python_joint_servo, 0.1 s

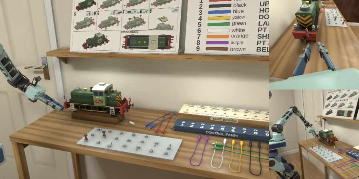R joints -27 50 -2 91 -55 76 126, 554 0 859, 11 -84 -53, -94 -26 22, 29. Torso joints 273. Base. Camera -535 -928 1376, 87 38 -31, 39 -92 -5
arm.servo_j([-0.468, 0.869, -0.030, 1.582, -0.965, 1.318, 2.199])
arm.gripper.move(0.029)
torso.move(0.273)
base.move(0.000, 0.000, 0.000)

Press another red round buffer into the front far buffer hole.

arm.servo_j([-0.409, 0.765, 0.001, 1.742, -0.983, 1.194, 2.097])
base.move(0.000, 0.000, -0.001)
